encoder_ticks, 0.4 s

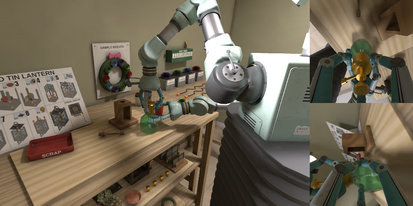R joints 57 -18 -91 78 -147 18 46, 320 438 76, -1 98 -21, -50 -19 -85, 49, tips 0 -8 147, 9 3 147, -70 39 148. L joints 133 -1 119 131 51 53 -76, 283 444 129, 0 0 -100, 70 72 0, 53, tips 0 34 147, 30 -17 146, -30 -17 147. Torso joints 349. Base. Camera -471 429 450, 93 -1 -37, 0 -100 2
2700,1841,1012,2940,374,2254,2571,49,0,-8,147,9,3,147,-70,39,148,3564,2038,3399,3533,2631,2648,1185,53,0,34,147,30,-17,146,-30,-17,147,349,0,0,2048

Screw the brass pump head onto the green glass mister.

2700,1840,1012,2939,374,2254,2571,34,0,-8,147,-4,8,142,-52,30,153,3424,1978,3266,3533,2653,2866,1746,53,0,35,147,31,-18,146,-29,-17,147,349,0,0,2048
